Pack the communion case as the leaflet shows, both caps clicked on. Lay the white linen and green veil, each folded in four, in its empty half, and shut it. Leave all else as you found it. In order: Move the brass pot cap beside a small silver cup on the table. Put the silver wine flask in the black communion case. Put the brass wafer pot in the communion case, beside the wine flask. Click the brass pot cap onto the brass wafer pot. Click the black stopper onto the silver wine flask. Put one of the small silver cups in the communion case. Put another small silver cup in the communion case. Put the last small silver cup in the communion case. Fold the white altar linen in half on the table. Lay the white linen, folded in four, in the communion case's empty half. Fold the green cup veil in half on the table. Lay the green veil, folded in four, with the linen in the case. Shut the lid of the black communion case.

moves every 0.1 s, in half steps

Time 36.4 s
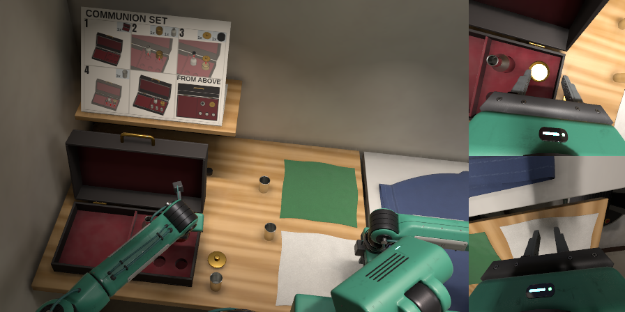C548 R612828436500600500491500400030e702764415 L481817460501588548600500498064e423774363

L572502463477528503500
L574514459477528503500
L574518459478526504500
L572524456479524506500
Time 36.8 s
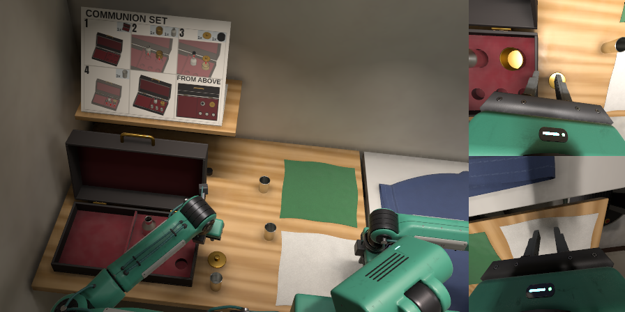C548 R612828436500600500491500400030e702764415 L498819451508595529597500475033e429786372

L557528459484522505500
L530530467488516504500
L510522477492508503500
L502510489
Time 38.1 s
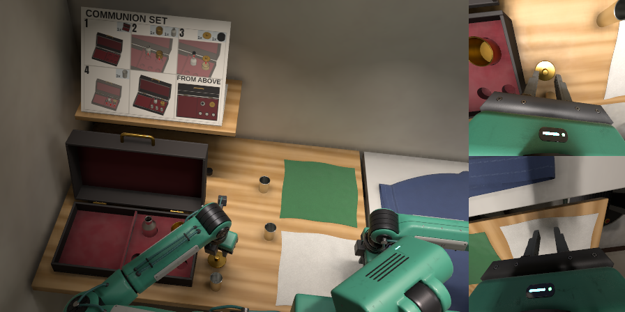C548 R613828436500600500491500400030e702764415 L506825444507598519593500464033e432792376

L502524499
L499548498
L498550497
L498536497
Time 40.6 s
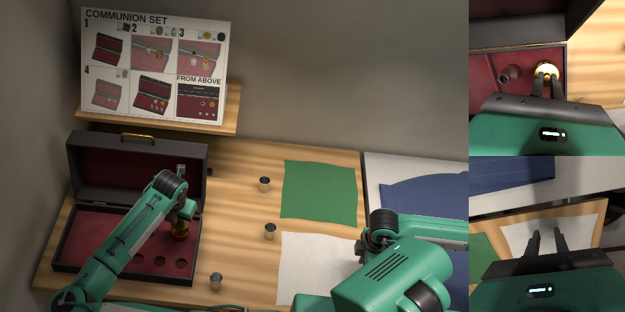C548 R612828436500600500491500400030e702764415 L477816463507598519594500466014e427780374

hold
hold
L502498496
hold
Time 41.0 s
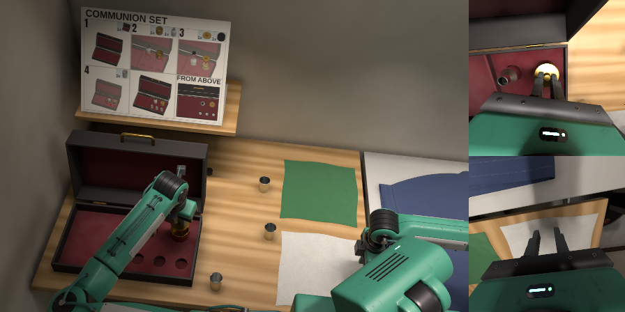C548 R612828436500600500491500400030e702764415 L477817463507598519594500466014e427780374

hold
hold
hold
L500514497
L499532498
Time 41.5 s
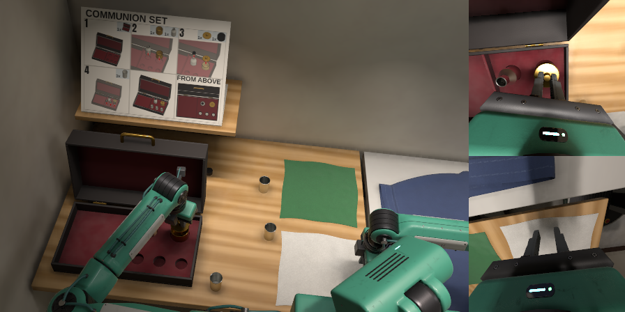C548 R613828436500600500491500400030e702764415 L477819463507598519594500466014e427781373

L499534498
L500528497
L502522496
L503518498
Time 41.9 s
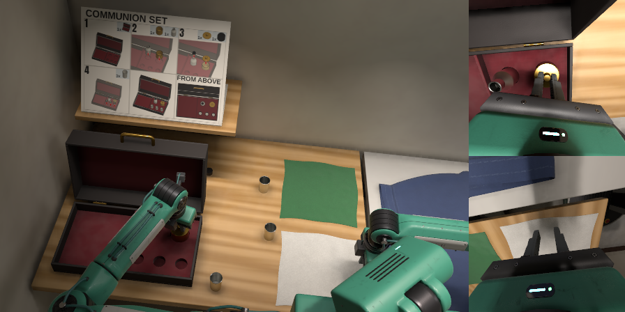C548 R613828436500600500491500400030e702764415 L477824463507598519594500466014e427782372

L502518496500500500500
hold
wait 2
L502508499499500498500
L502502499500500500511
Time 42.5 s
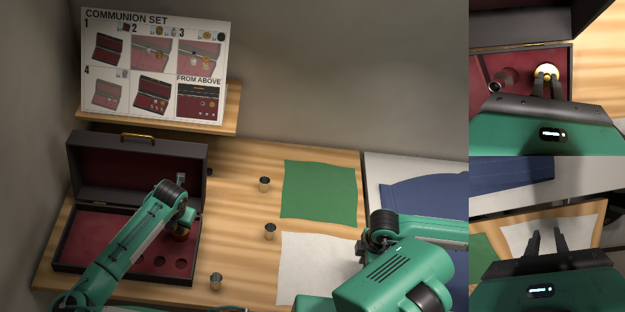C548 R613829436500600500491500400030e702764415 L477824463507598520594500466014e427782372

L502500499
hold
hold
L502494496502498499500
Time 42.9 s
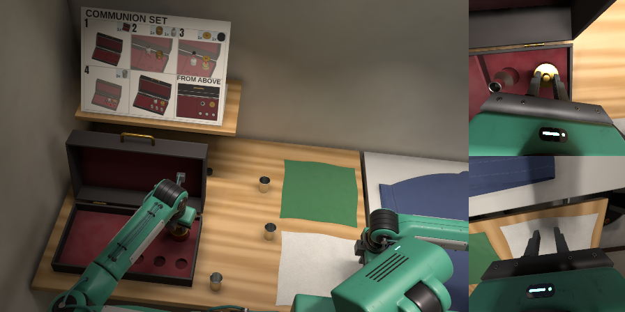C548 R612828436500600500491500400030e702764415 L477824463507598520594501466025e427782372

L504472495502494499500
L506442495502490499500
L517414500506484498500
L532404503510478497500
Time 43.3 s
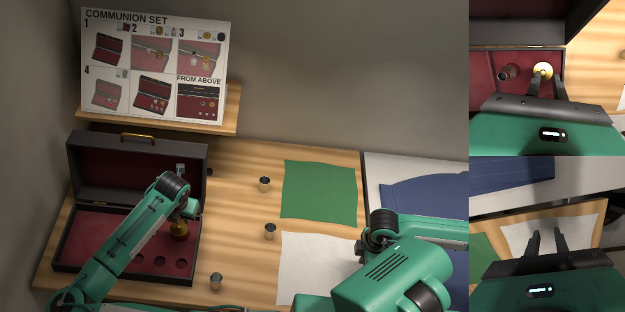C548 R612828436500600500491500400030e702764415 L479811463506597525597500476025e426779373

L554422512515472496500
L574452522516468498518
L587486532517466500500
L592508538519466498500
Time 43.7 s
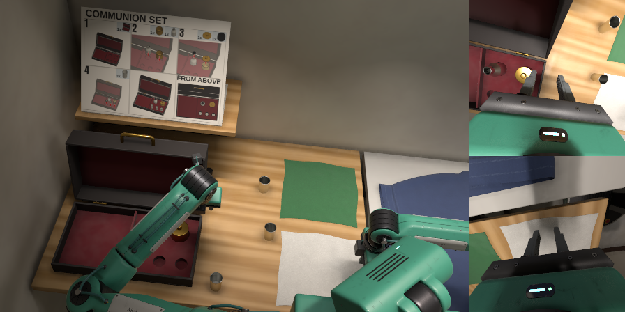C548 R612828436500600500491500400030e702764415 L493803467501594535600500497043e434787385

L582520546517466500500
L570522552518468501500
L556522561518468504500
L542522569518466504500
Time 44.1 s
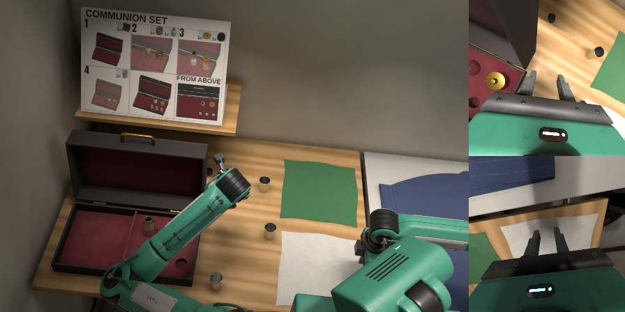C548 R613828436500600500491500400030e702764415 L508808479490588546598500522043e449799400

L530522575518466504500
L518524580518466507500
L505524586516466508500
L495526589516466508500
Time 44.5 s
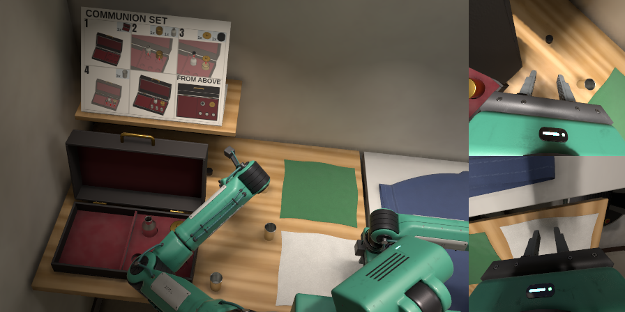C548 R613828436500600500491500400030e702764415 L512813497473581552589500546043e464804411

L483532590516468511500
L472538589516468511500
L460544580513470510500
L453544571510474510500
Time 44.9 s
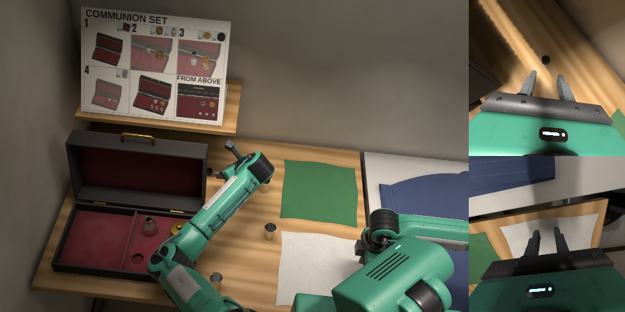C548 R613828436500600500491500400030e702764415 L506823518453572551573500568043e476805418

L457536550508482507500
L467524530506490505500e512494509
L478512511
L491502502500498500500
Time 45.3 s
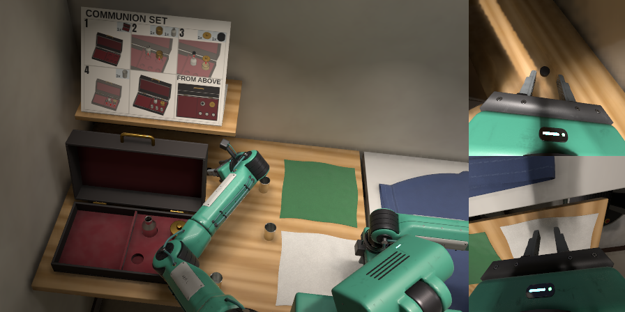C548 R613828436500600500491500400030e702763415 L501827524447568550568500573043e479804421

L498500497
L500498497500500500500
hold
hold
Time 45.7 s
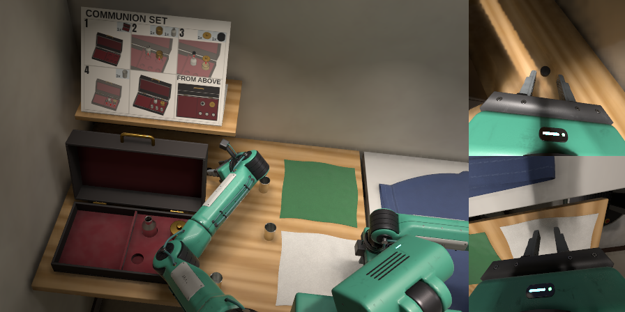C548 R613828436500600500491500400030e702763415 L501827524447569549568500573043e479804421

L484520509
L472540519
L470544520
L478532517
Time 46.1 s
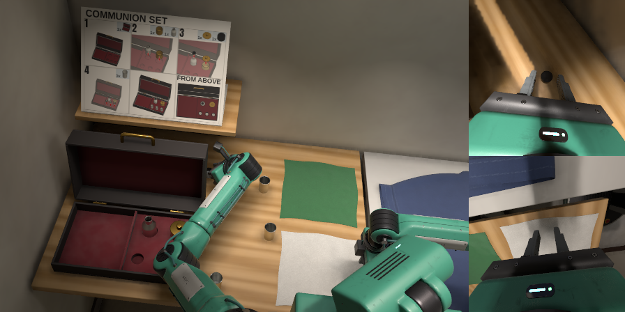C548 R613828436500600500491500400030e702763415 L495835528447569549568500574043e479805420

L489518508
L498504501
hold
L500496497500502500471
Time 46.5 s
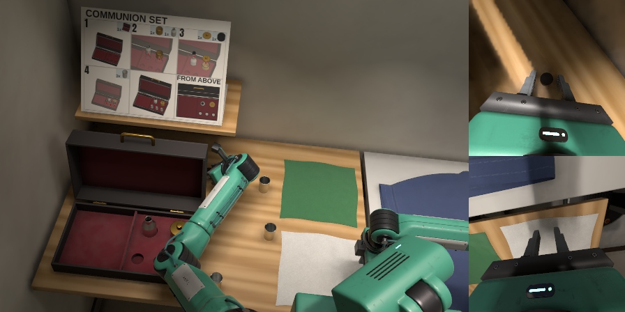C548 R613828436500600500491500400030e702763415 L495837529447569550568500573042e480806420

hold
L500498497
hold
L505496496
L514482485500502500500
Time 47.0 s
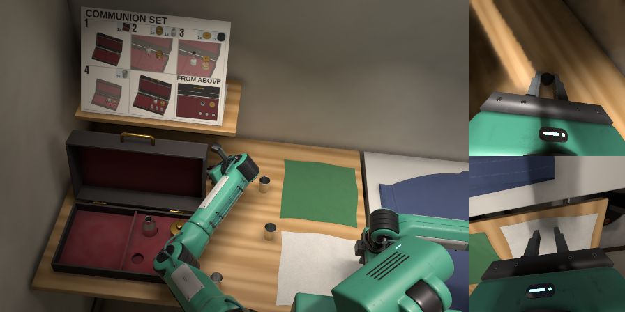C548 R613828436500600500491500400030e702763415 L495837529447569550569500573024e479806420

L527466469500506500500
L539452453500512500500e475500487
L547446437500518500500e466500481
L548450424500520500500e462502473
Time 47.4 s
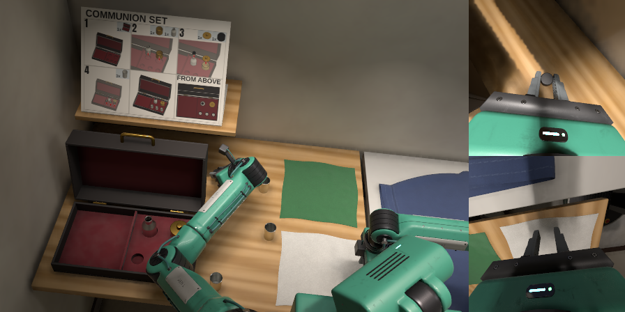C548 R613829436500600500491500400030e702764415 L501829521451569554573500568024e474806417

L543458415500522500500
L533472407500526500500
L526484402500528500500
L517496400500530500500e437498440
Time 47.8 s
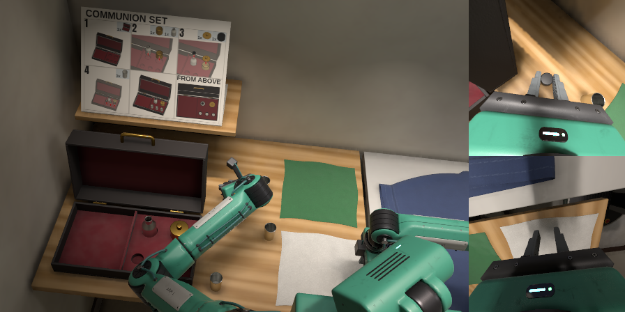C548 R613828436500600500491500400030e702764415 L510822500463568563586499551024e463808407

L504502399500530500500e426488433
L482498403500528500500e416474423
L460490410500526500500e408454414
L437482427500524500500
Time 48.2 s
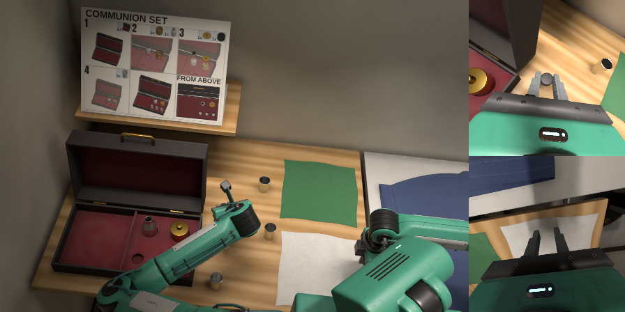C548 R613828436500600500491500400030e702763415 L507821480477568570595499532024e445802390

L422476444500520500500
L413468461498516501500
L408466472498512501500
L406464481500510500500
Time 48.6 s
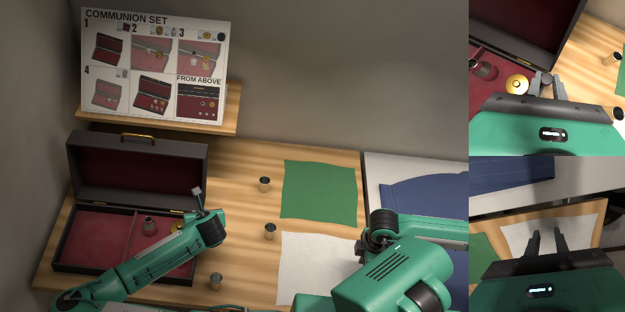C548 R612828436500600500491500400030e702764415 L489815471486568571598500520024e426778371

L405464484500508500500
L405466487500506500500
L405468487500508500500
L408476487500510500500e503362450
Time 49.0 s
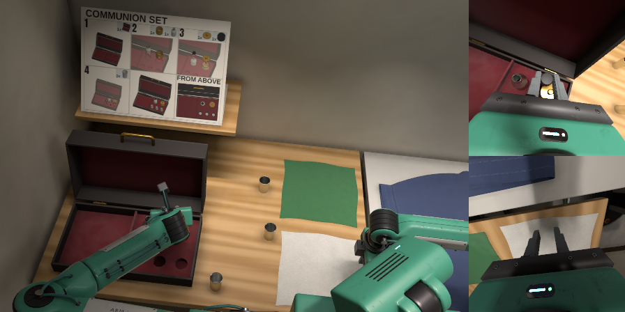C548 R612828436500600500491500400030e702764415 L468808468490568572599500513024e419744358

L415484487500508500500
L438498487500508500500
L464510489500508500500
L485510494
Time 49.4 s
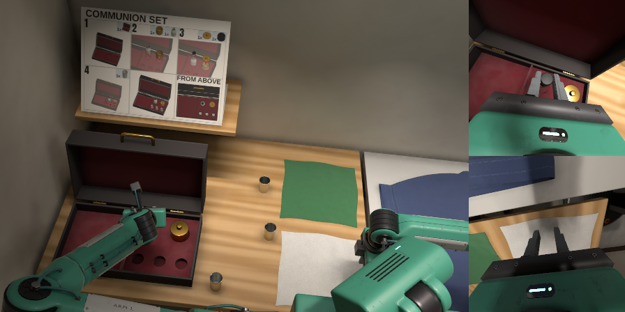C548 R613828436500600500491500400030e702764415 L454808466495569573600500507024e421727351

hold
hold
hold
L502498499
hold
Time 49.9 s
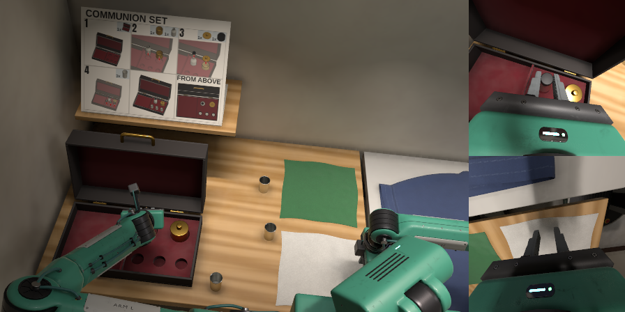C548 R612828436500600500491500400030e702764415 L453808466495568573600500507024e421727351

hold
hold
hold
L503514500
L505532504
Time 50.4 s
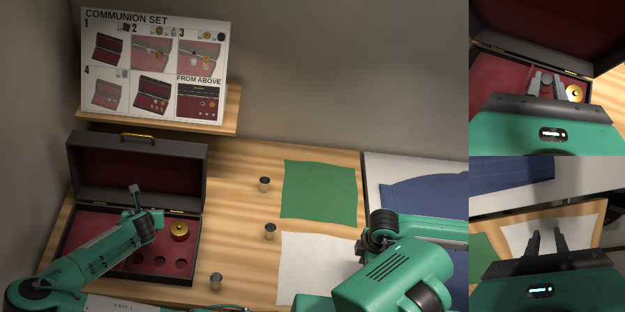C548 R613828436500600500491500400030e702764415 L453811466495569573600500507024e421729352

L504536502
L503530500
L503524498
L502522496
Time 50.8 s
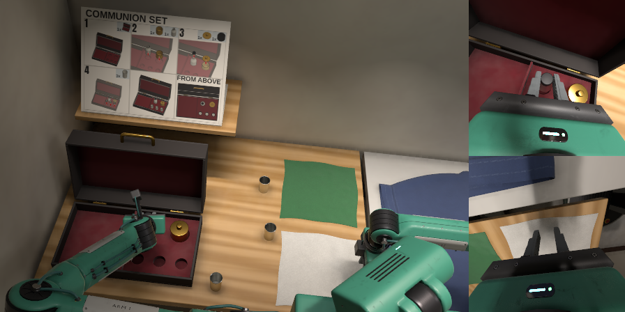C548 R613828436500600500491500400030e702763415 L454816467495567574600500507024e420734353

hold
L502522496
hold
hold
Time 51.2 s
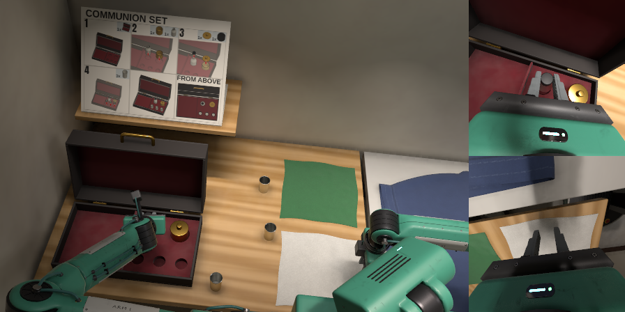C548 R613828436500600500491500400030e702764415 L454816467495567574600501507024e420735353

L502510496497500500500
L502502496500500500511
L503500498
hold
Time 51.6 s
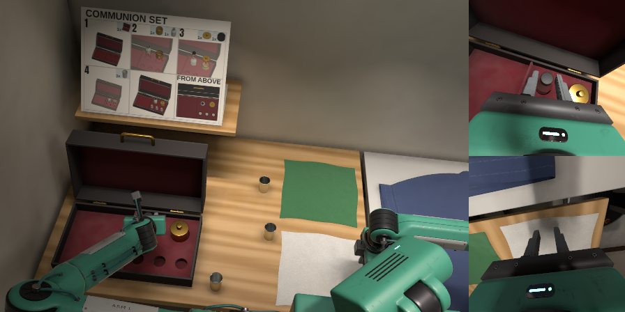C548 R612829436500600500491500400030e702764415 L454816467495567574600500507035e420735353

L502494496
L503494498
L508488507496502498500
L516480515493506498500
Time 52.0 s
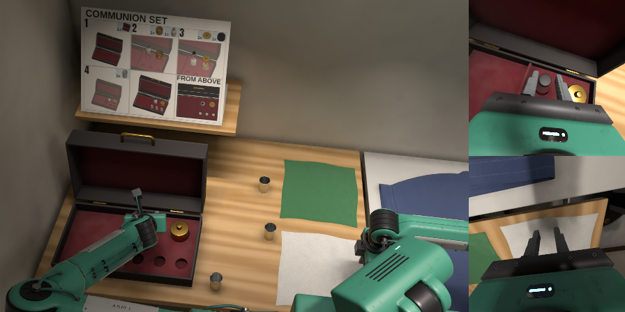C548 R612828436500600500491500400030e702764415 L455815468496568573600500506035e420735354

L543468520492510499500
L571460521490512500518
L592468516491512502500
L602484508493512500500
